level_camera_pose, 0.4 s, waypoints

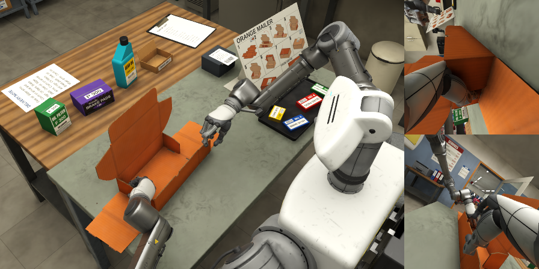R 23 964 853, -36 80 -47, -57 -59 -57, 28, tips 15 20 122, 17 81 123, 7 47 81, -11 43 71. L -241 1060 725, -64 64 42, -54 0 -84, 0, tips 17 -42 133, 25 -55 136, 5 -55 134, -12 -54 131. Base. Camera 1087, 0 73 69, 100 1 0
R506741463464580453443441443028t500500500i500500500m500500500r500500500 L440765431436564542446500416000t500500500i500500500m500500500r500500500 B500500500

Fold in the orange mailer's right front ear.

R505748470466575443462433436028 L439769431435563542446500416000t506458476i493527485m500510494r501505498
